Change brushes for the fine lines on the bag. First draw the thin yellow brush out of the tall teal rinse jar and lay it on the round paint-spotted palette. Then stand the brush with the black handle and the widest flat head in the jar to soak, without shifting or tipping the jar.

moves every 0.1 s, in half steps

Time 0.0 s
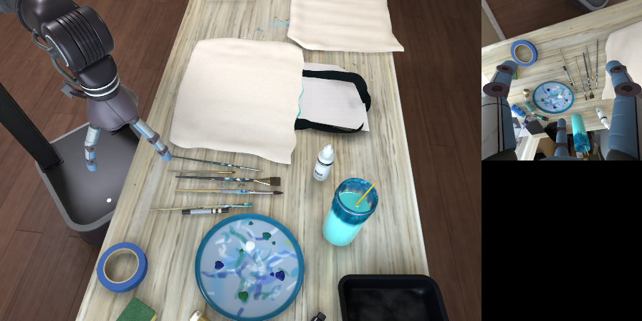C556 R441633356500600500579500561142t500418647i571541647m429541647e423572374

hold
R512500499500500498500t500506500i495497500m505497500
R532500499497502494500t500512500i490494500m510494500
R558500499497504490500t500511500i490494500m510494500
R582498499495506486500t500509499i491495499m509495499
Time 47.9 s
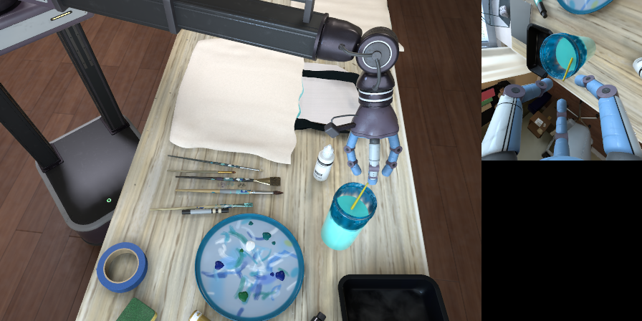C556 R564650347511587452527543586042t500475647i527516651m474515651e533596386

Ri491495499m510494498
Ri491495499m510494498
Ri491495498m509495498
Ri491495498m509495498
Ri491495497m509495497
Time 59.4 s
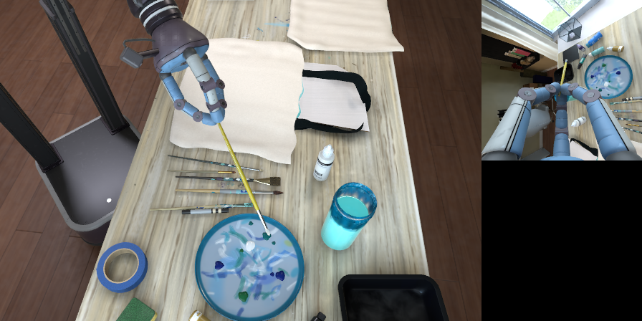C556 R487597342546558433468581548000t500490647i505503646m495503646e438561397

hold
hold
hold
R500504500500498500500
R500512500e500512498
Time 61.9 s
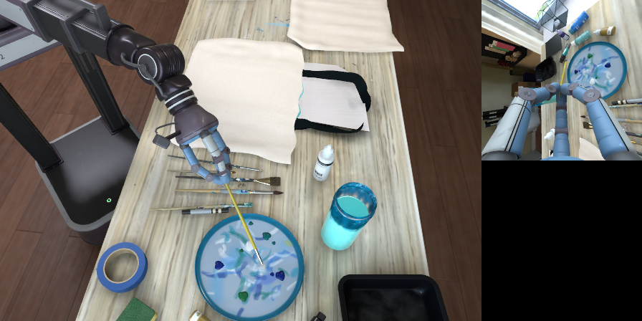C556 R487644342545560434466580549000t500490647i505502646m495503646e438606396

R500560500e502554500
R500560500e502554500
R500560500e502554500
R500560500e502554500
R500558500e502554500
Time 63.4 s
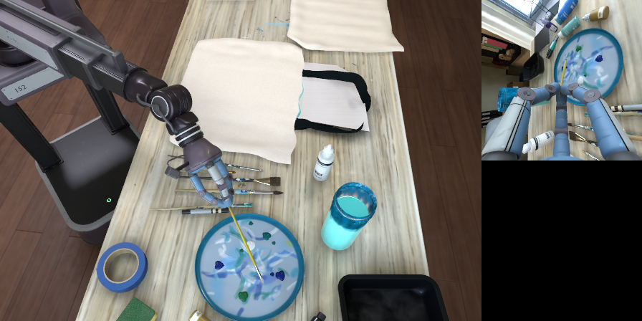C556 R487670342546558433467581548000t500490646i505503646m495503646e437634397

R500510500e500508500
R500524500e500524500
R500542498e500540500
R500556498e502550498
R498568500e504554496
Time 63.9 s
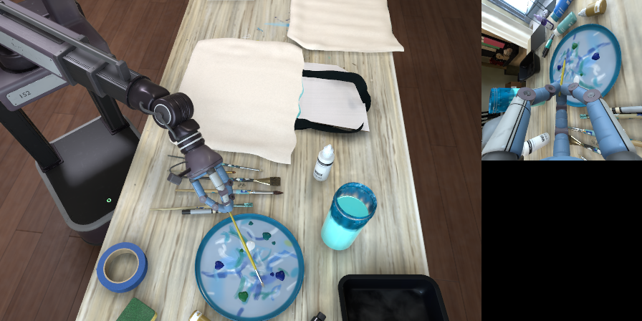C556 R487677341546558433467581548000t500490646i505503646m495503646e438640397

R498568500e504554498
R500564500e504554498
R500562500i492493495m509493494e502554500
R500560500e502554500
R500558500e502554500
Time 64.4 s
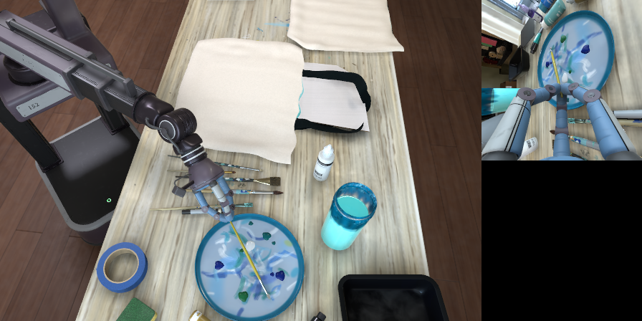C556 R486690342545560434466580549000t500491646i505503646m494503647e438652396

R500560500e502554500
R500558500e502554500
R500552500e500554502
R500538500t500508497i490492494m510492493e500544504
hold
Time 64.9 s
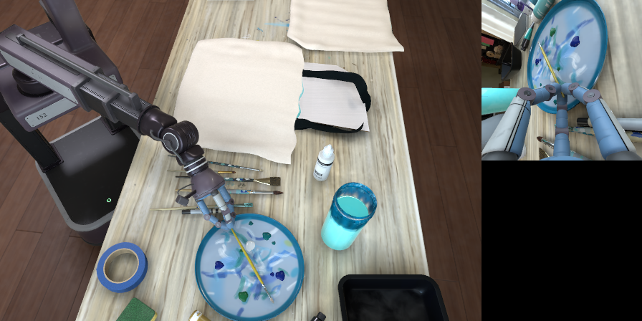C556 R487701342546558433467582548000t500491646i506503647m494504647e437665397

hold
hold
hold
hold
Rt500506497i493494495m508494495
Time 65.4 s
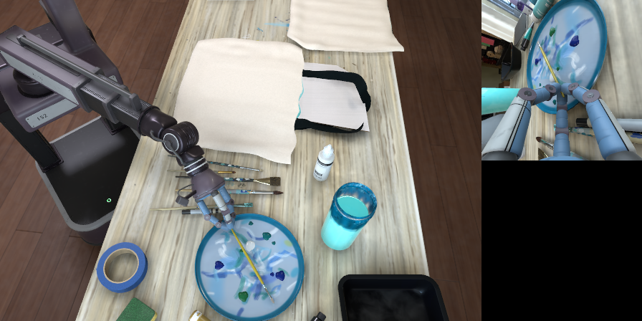C556 R487701342546558433467582548000t500491646i506503647m494504647e437665397

Rt500502500i498498499m502498499
Rt500499500i501500500m499500500
Rt500498500i501501500m499500500
Rt500498499i501501499m499501499
Rt500497499i502501499m498501499
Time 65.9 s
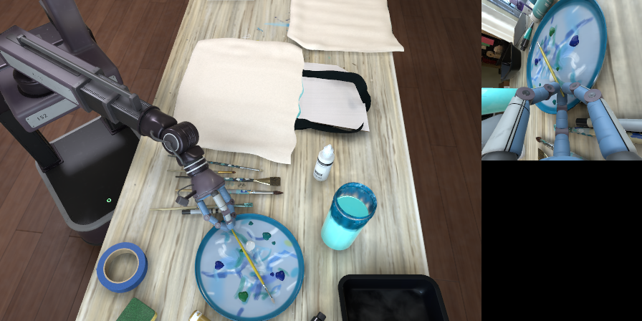C556 R487701342546558433467582548004t500488646i508505647m492505647e437665397

Rt500495500i506503499m494503499
hold
Rt500498501i504502500m496502500
Rt500501500
hold
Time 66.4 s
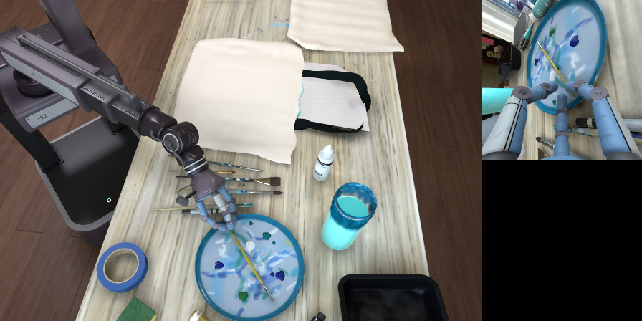C556 R487701342546558433467581548014t500485646i513507647m487508647e437665397

Rt500501500
hold
hold
R500498500
R500488500e502488500
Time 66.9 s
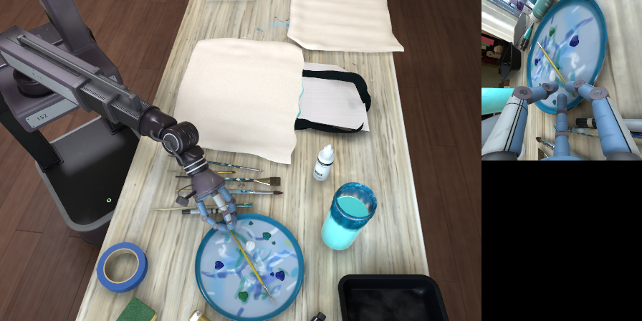C556 R487701342546558433467582548014t500485646i513507647m487508647e437665397

R500472500e502472500
R500458500e502458500
R500456500e502456500
R500468500e502466500
hold
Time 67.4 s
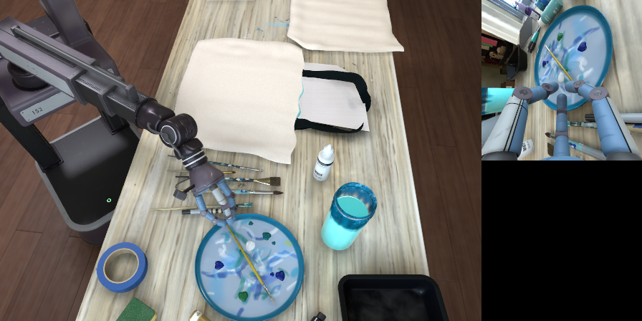C556 R487693342546558433467581548014t500485646i513507647m487508647e437658397

hold
hold
R511500489504500496500
R524500480509500489500
R539500466514500481500
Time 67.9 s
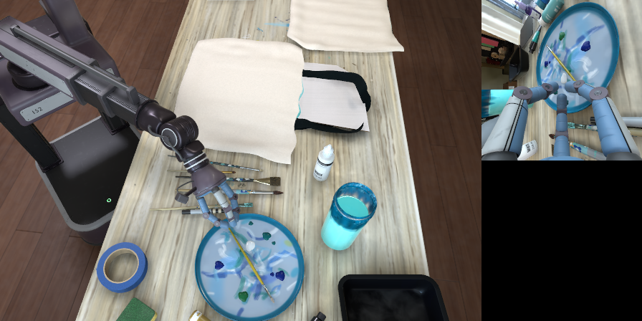C556 R489693340548558435470581550014t500485646i513507647m487508647e438657395

R551500461520500476500
R560500457524500472500
R564500452528500472500
R566500452532500471500
R564500456534500471500
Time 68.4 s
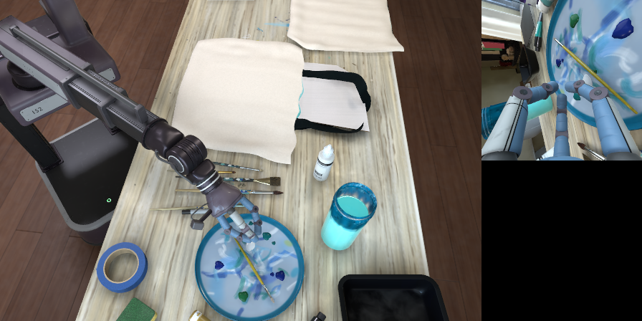C556 R503694330561559446487574566014t500485646i513507647m487508647e445657380

R563500458536502473500
R563500462536502475500
R561502465536500477500
R560502469538500479500
R558502473540500480500
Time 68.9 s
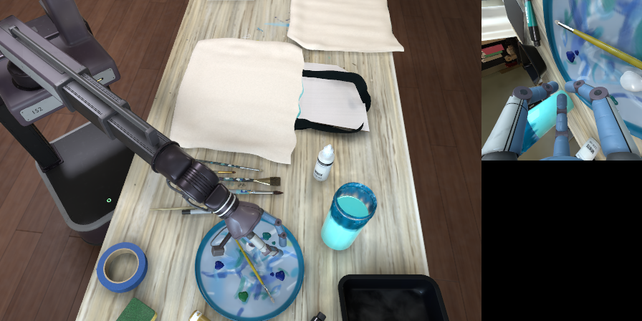C556 R517694322571559463500553585014t500485646i513507647m487508647e453657363

R556502475541500484500
R556502477541500486500
R555502481541500488500
R553504485543502490500
R551506488543502492500
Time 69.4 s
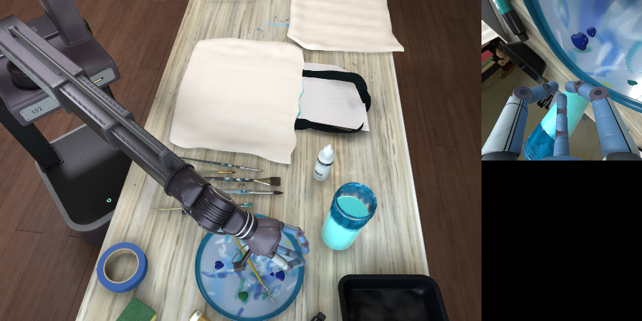C556 R530695318577561482505523597014t500485646i513507647m487508647e463657348

R549506490544502494500
R548506494542502496500
R546506498542502498500
R546506502544502502500
R545506504545502504500
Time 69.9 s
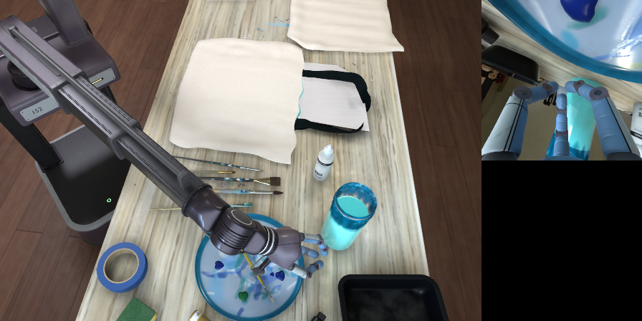C556 R541696318578563501507489599014t500485646i513507647m487508647e473658336

R543504506543502506500
R537504511537502507500
R533504511533502509500
R523504510525502508500
R517502509517502507500
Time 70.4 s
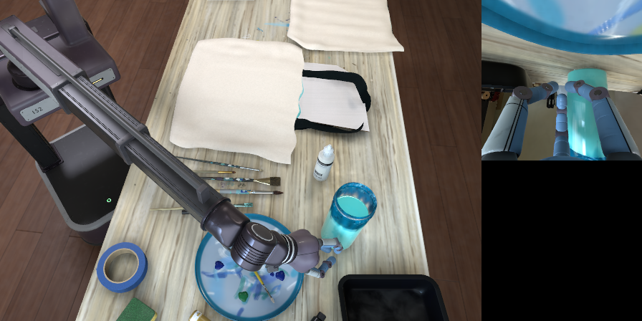C556 R548697321575564517510464593014t500485646i513507647m487508647e483657328

R511500509508502503500
R507500513504500502500
R505500514
R505500514
R507500511
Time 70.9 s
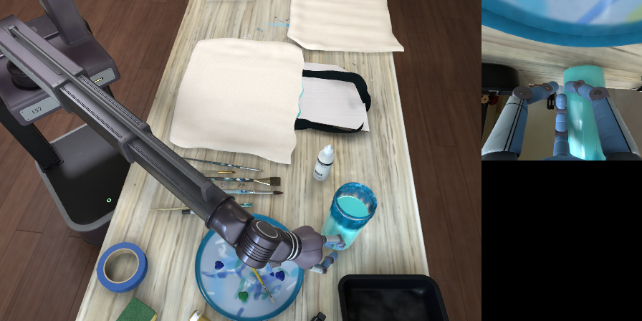C556 R549697323574565518511462592013t500485646i513507646m487507646e485657329

R507500511m501500500
R507500513i500501500
R505500514
R505502512
R505502510m501502500
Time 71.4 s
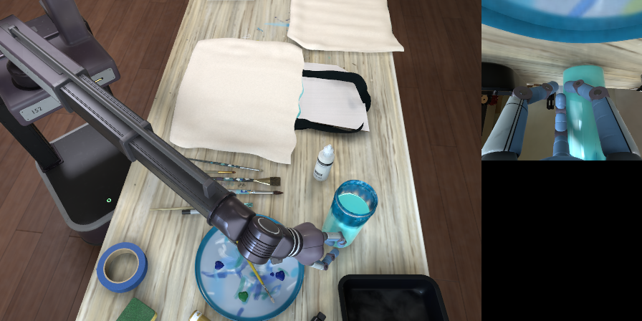C556 R550697325574565518511462592012t500485646i512506646m487506646e486657331

R505500508i500503501
R502500504m501503500
R497500494
R493500485
R488500473
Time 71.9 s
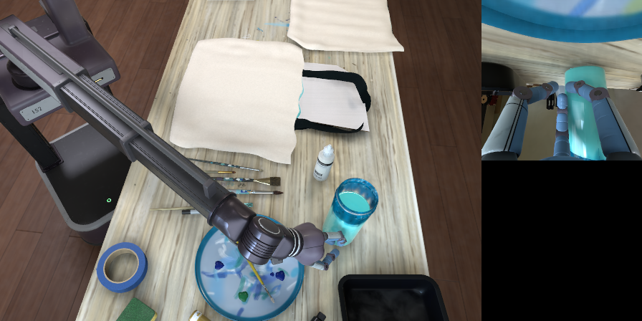C556 R550697324574565518511462592013t500485646i512508647m488508646e486657330

R485500469i500499500m499500500
R490500477m499499500
hold
hold
hold
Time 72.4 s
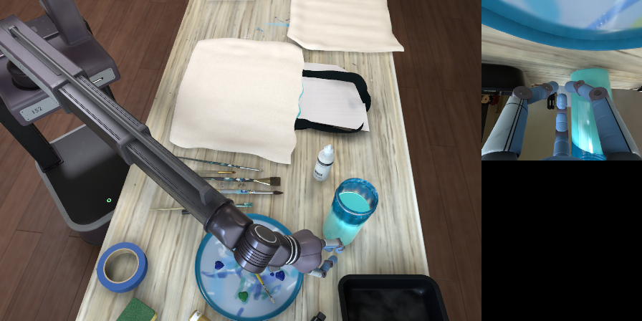C556 R549697321574565518511462592013t500485646i512507647m487508646e485657327

hold
hold
R500496498
R500486500e498486500
R500468500e498470500
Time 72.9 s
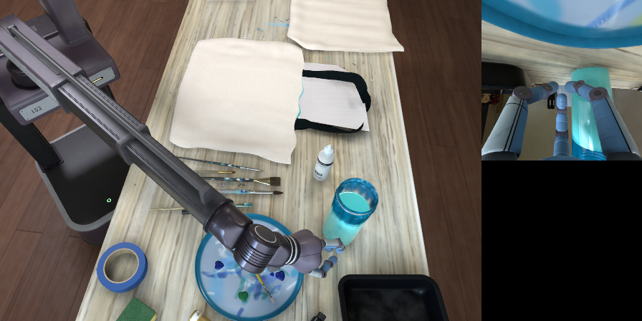C556 R548696321574565518511462592013t500485646i512507647m487508646e485657326

R500450500e496456500
R500436500e494446501
R498432500e494446499
R498436500e496446500
R500438500e498446500
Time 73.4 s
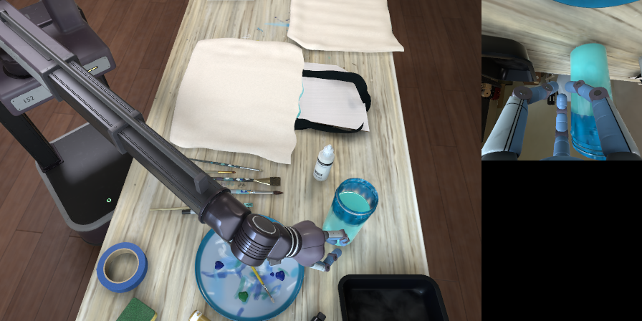C556 R548683321575563518510461592013t500485646i512507647m487508646e484645326

R500438500e500446500
R500442500e500446500
R500450500e504446502
R500466500e506460501
hold
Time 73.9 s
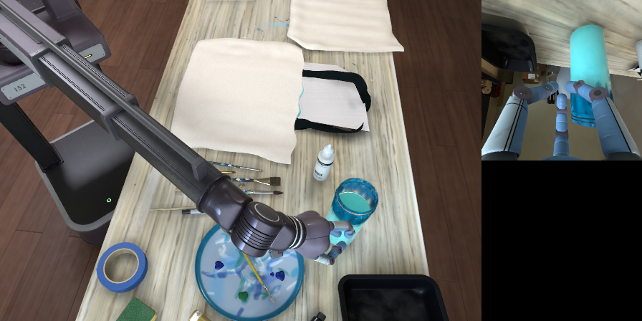C556 R548672321574565518511462592013t500485646i512507647m487508646e484633326

hold
hold
hold
hold
R492502501502506502500t500496500i504502500m496502500
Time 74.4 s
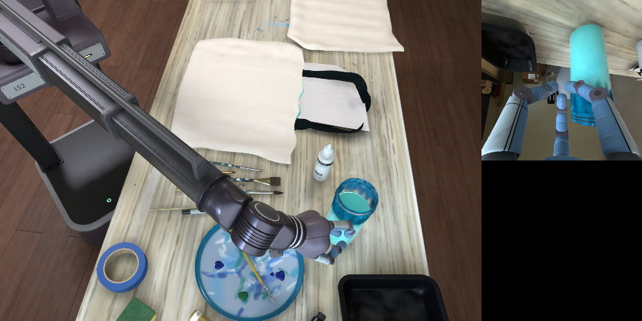C556 R548672321574565518511462592013t500485646i512507647m487508646e484633327

R482506502505514506500
R468512505507522509500
R460514507509526511500
R453518510511532513500
R447520513513536515500
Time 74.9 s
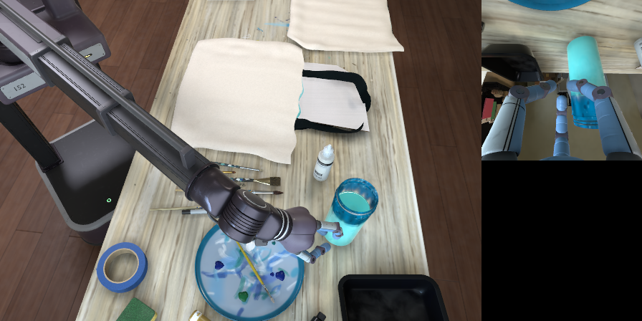C556 R540675322571570509531458585022t500481646i516509647m484510646e479633332

R441522517514538517500
R439522519514538517500
R438522521514538517500
R438522523515538517500
R436524528515538517500
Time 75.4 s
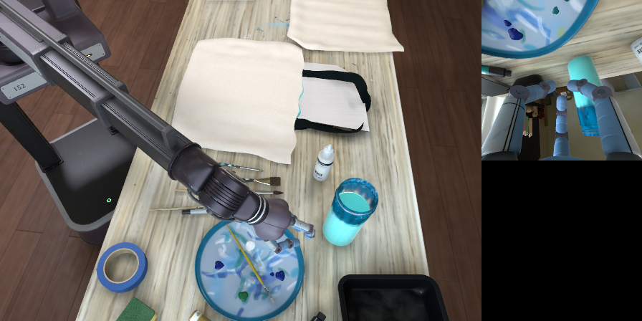C556 R526681326563578497559455566022t500481646i516509647m484510646e470633344

R436524530514538517500
R435522534514538519500
R433520536514538519500
R431520538515538517500
R431522542514538517500
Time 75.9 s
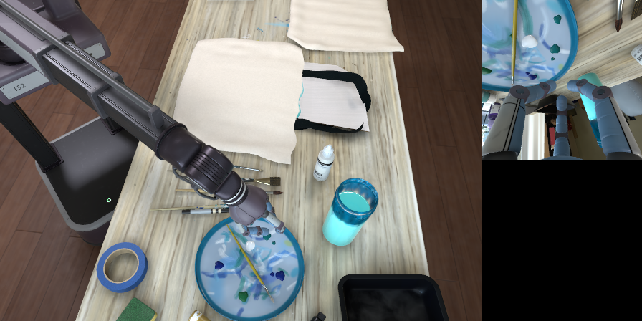C556 R511686334550586490581458540022t500481646i516509647m484510646e462632355

R432520544514538517500
R430518548514538517500
R428518552515538517500
R428516554515538517500
R429516556514538519500
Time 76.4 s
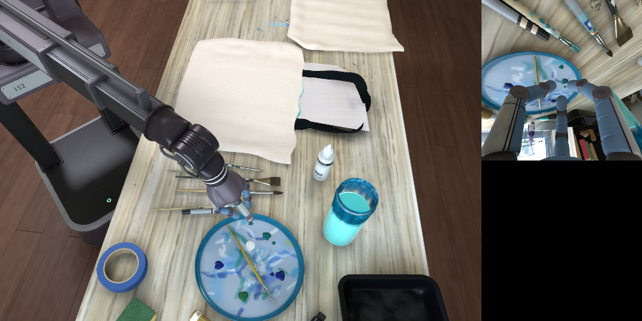C556 R495690345535593487594466510022t500481646i516509647m484510646e455633368

R429514558514538519500
R429514562514538519500
R429512566515538517500
R428512570515538517500
R428510570515538517500
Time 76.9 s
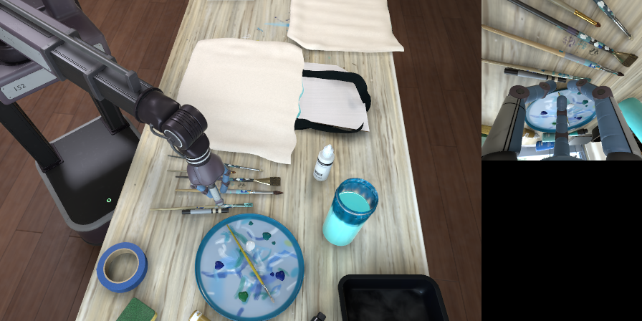C556 R478693360518598490596480478022t500481646i516509647m484510646e448633380

R428508572514538517500
R430506574514538517500
R436504572514534517500
R443502563513530515500
R454502552511526511500
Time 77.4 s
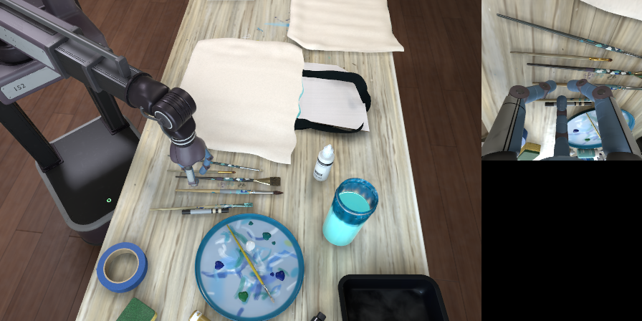C556 R463694376504600497588495452022t500481646i516509647m484510646e441633391

R463500541507520509500
R475500530505514506500
R486500519504508504500
R493500511502504502500
hold
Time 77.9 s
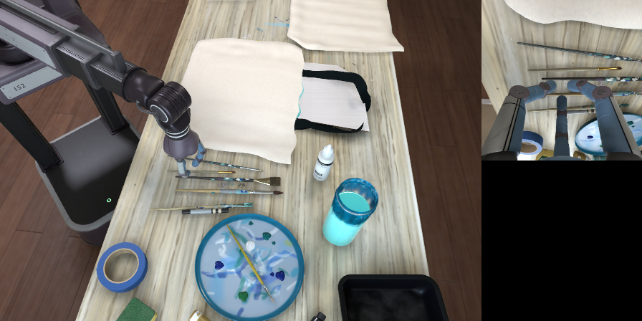C556 R459694381501600500583499444022t500481646i516509647m484510646e438633395

hold
hold
R500500500
R500500502
hold
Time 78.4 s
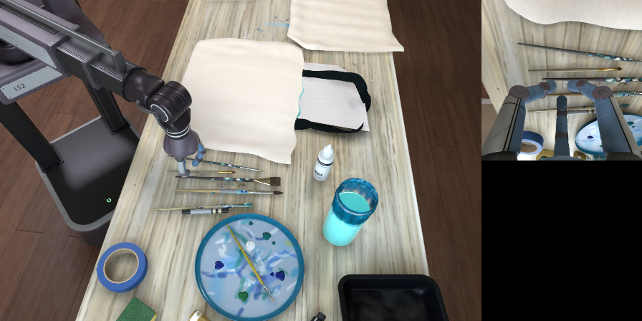C556 R459694382500600500583499444022t500481646i516509647m484510646e438633396

hold
hold
R500500498
R500500496
hold
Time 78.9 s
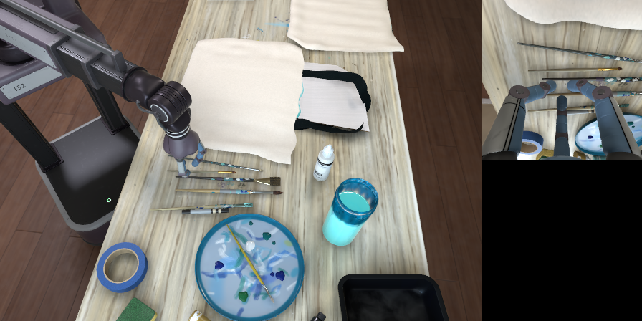C556 R459694381500600500583499444022t500481646i516509647m484510646e438633396

hold
hold
R500502500
R500512500e502512498
R500528500e502528498
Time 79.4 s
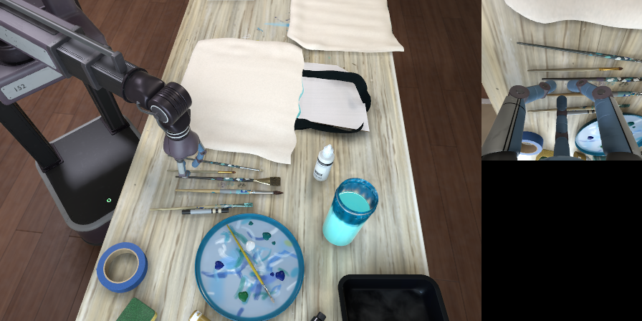C556 R459695381500600500583499444022t500481646i516509647m484510646e438633395

R500544500e502542498
R500550500e502552498
R500546500e502548498
R500532500e502532498
hold
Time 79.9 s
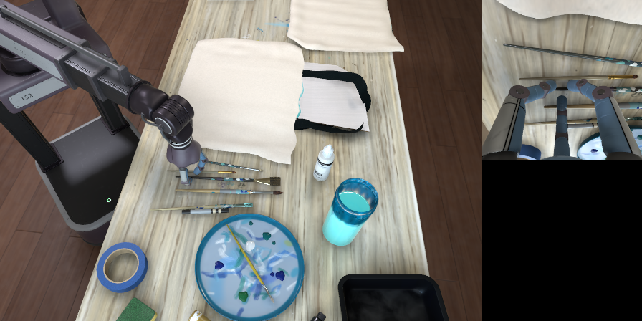C556 R459704381500600500583499444022t500481646i516509647m484510646e438643395

hold
hold
hold
R500502500
hold
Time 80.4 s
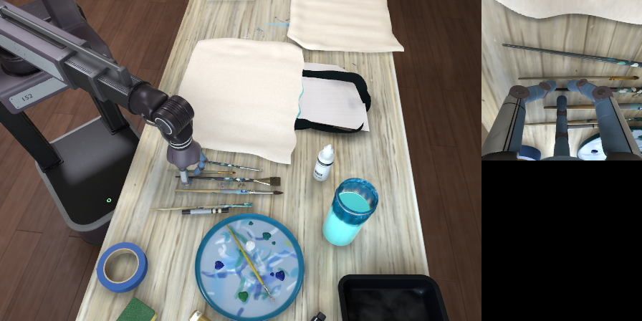C556 R459705381500600500583499444022t500481646i516509647m484510646e438643395

R500506500
R500508500
R500510500
R500510500
R500500500e500500500
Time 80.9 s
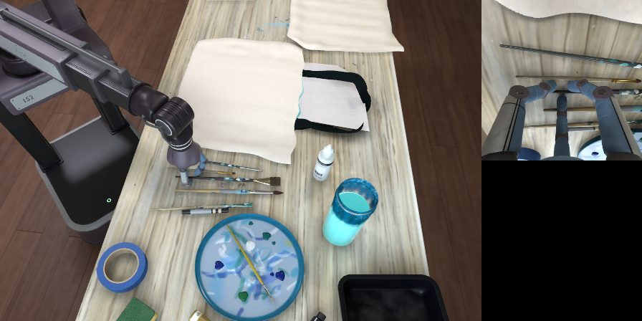C556 R458706381501600500583499445022t500482646i516510646m484510646e438645395

Rt500499501
hold
Rt500499501
hold
Rt500500501i500499500
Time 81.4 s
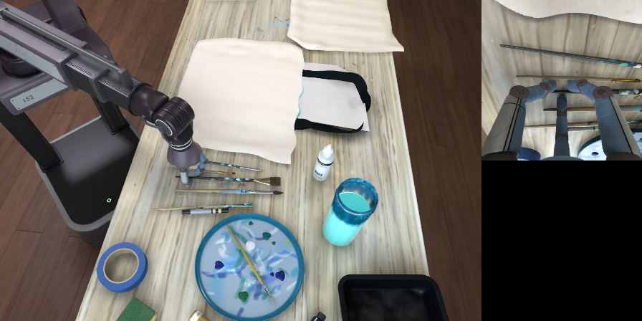C556 R459706381500600500583500444021t500482646i516510647m483510646e438644395

Rt500504500i496497500m504498500
Rt500505500
Rt500505500i496498500m504498500
Rt500505500i496498500m504497500
Rt500505500i496498500m504497500
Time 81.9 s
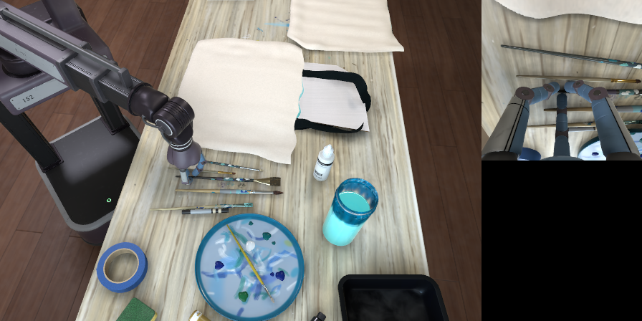C556 R458706382500600500583500444010t500488647i511506647m488507647e438644396

Rt500505500i496498500m504497500
Rt500505500i496498500m504498500
Rt500505500i496498500m502499500
Rt500505500i495497500m500500499
Rt500501499i498499499m502499499
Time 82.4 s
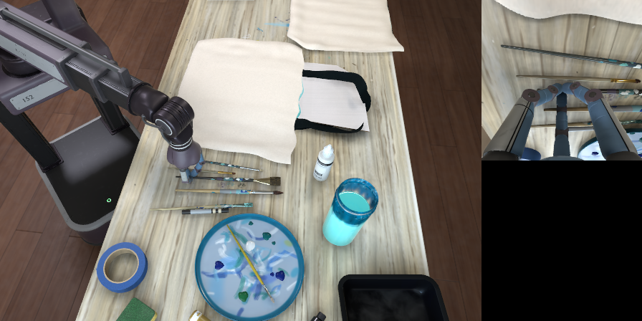C556 R458706382500600500583500445002t500494647i507505647m490506647e438644396

Rt500505497i493496496m508496496
Ri493496495m509495496
hold
Ri493496496
hold
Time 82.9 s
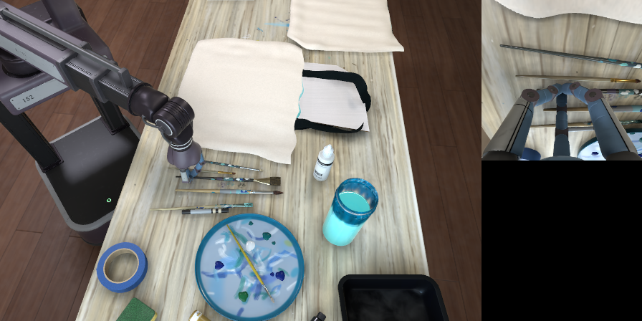C556 R459706381500600500583499444000t500494646i507504646m492504646e438644396

hold
R500498500
R500486500e500486500
R500472500e500470500
R500458500t500505497e500458500
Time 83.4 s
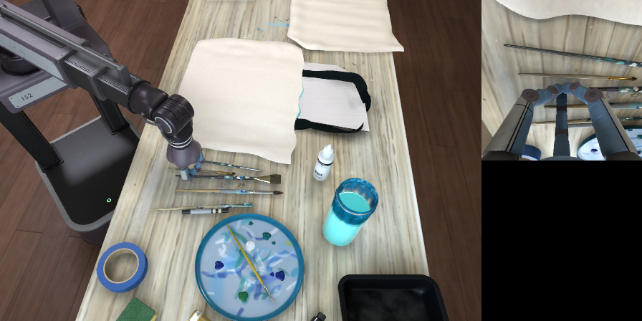C556 R459703381500600500583499444000t500494646i507504647m493504646e438642396

R500458500e500458500
R500472498e500472500
hold
R500498500
hold
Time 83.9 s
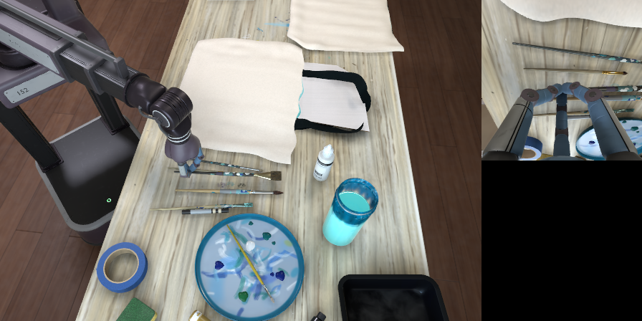C556 R459698381500600500583500444000t500494646i507504647m493504646e438637395

hold
hold
hold
R500496500
R500488500t500506497i491496495m507495496e500488500
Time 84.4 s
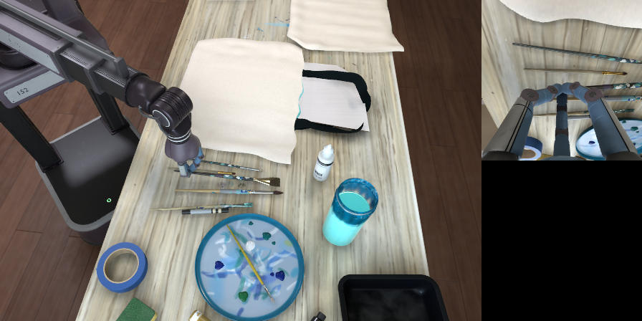C556 R459698381500600500583499444000t500494646i507504646m493504646e438637396

R500478500t500507496i490495494m508495495e500478500
R500468500t500508496m509494494e500468500
R500456500i489494493e500458500
R500446498m510494494e500450500
R500436498t500508496e500446500
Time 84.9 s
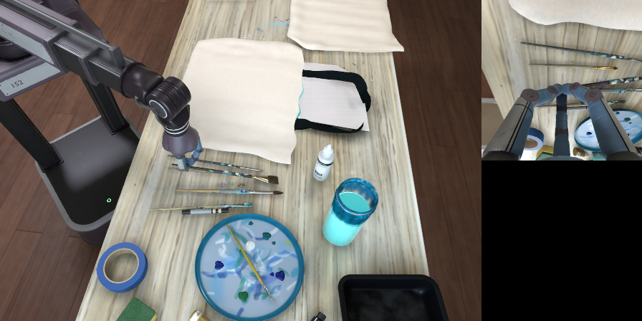C556 R459689381500600500583499444000t500494646i506504646m493504646e438629396

R500432500e500446500
R500432500e500446500
R500432500t500509495i489494493e500446500
R500434500e500446500
R500432500i489493493m510494493e500446500
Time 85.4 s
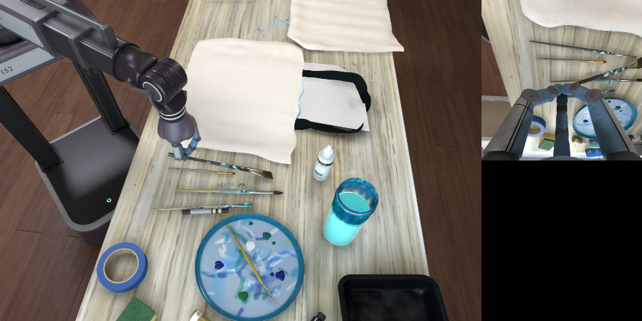C556 R459677381500600500583499444000t500494646i506504646m493504646e438617395

R500432500e500446500
R500432500m511493493e500446500
R500432500e500446500
R500432500e500446500
R500432500e500446500
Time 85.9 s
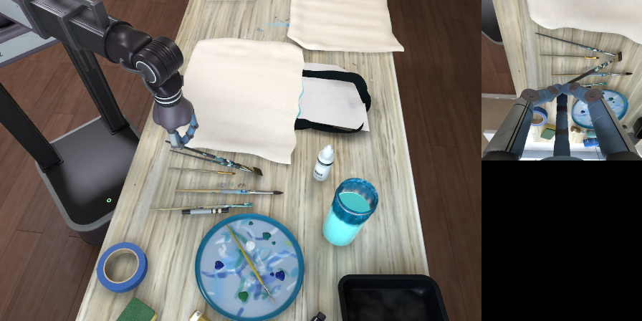C556 R459664381500600500583499444000t500494646i506504646m494504645e438604396

R500434500t500507496i490494494m508495495e500446500
R500432500t500508496m509494495e500446500
R500434500t500509495i488493492m510493493e500446500
R500434500t500510495m511493493e500446500
R500432500i487492492m512493493e500446500
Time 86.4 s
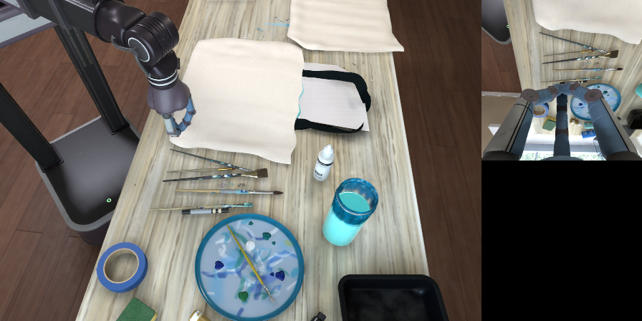C556 R459652381500600500583499444000t500494646i506504646m494504645e438592396

R500432500e500446500
R500434500t500508496i490494494m509494495e500446500
R500434500t500502499i497498499m502499499e500446500
R500438500i497498498e500446500
R500446500i497498498e500446500
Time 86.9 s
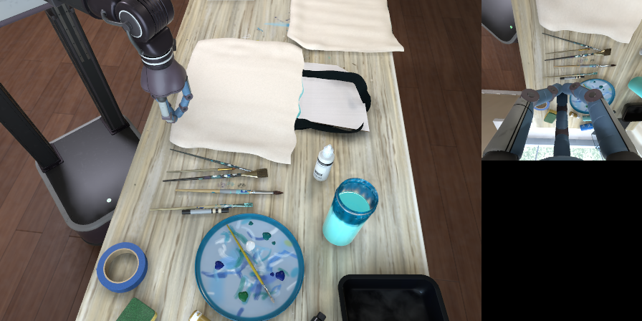C556 R459639381500600500583499444000t500493647i507504647m493505646e438579396

R500458500e500458500
R500474500m503498498e500474500
hold
hold
hold
